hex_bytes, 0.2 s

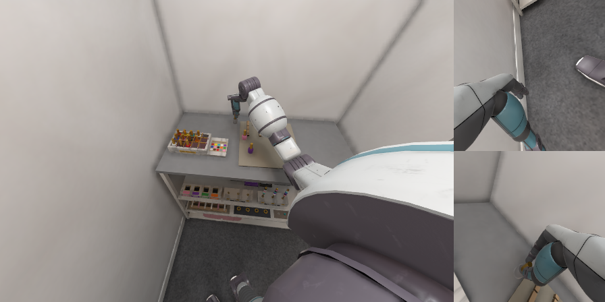R 55 559 807, 0 100 1, -27 -1 96, 1, tips 21 40 153, 25 71 155, 9 54 83. L -333 1268 -234, 4 84 -54, 37 -51 -78, 119, tips 22 14 152, 30 -130 154, 6 -130 154. Base. Head -32 49. Camera 1540, 0 75 66, 100 0 0

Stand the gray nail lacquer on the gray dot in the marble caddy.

A2B7147757FD7F26E3FFF8008008008008008008008017D8800800800800800800000800800800800800800800800800800800800800800
